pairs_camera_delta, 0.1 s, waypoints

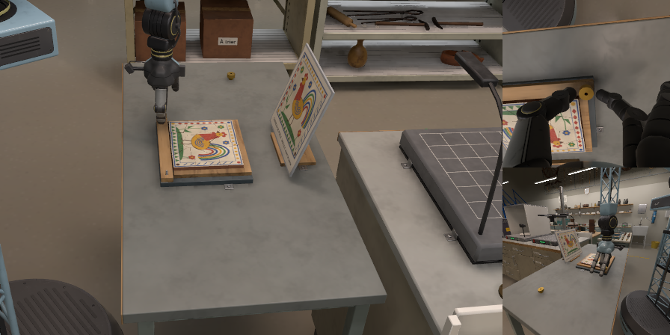R -261 -164 1840, -8 81 58, -3 -58 81, 35, tips 0 -30 176, 30 125 157, 0 28 178, -30 125 156. Base. Camera 1013, 7 -81 -58

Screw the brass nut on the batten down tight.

position x=+0 y=+0 z=+0 rotation rx=+0.0 ry=+0.5 rz=+0.4 grip=-6 thumb thumb_x=+0 thumb_y=+4 thumb_z=+0 index index_x=+0 index_y=+0 index_z=-1 middle middle_x=+0 middle_y=-4 middle_z=+0 ring ring_x=+0 ring_y=-1 ring_z=+0 | base forward=+0 left=+0 turn_left=+0.0
